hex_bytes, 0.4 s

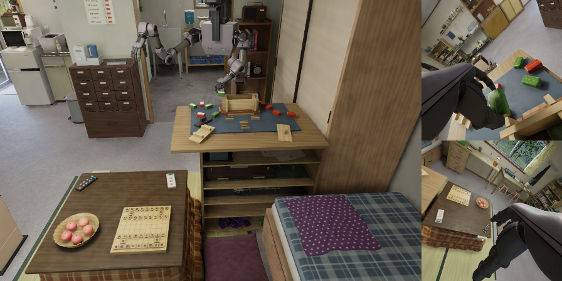R -523 523 2054, 0 100 0, -34 0 -94, 96, tips 15 -12 123, 26 105 124, 5 106 125, -16 106 122, -40 102 103. L 69 735 1880, -9 99 -10, 99 10 10, 35, tips 14 -10 125, 23 -77 126, 5 -44 67, -12 -41 59, -28 -40 53. Base. Camera 914, 0 52 85, 100 1 0

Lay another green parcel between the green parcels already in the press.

8008008008008008000008008008008008008008008008008008008008008008008F2C167E977F85B74FC9E800800800800800800800800800800800800800800800800800800
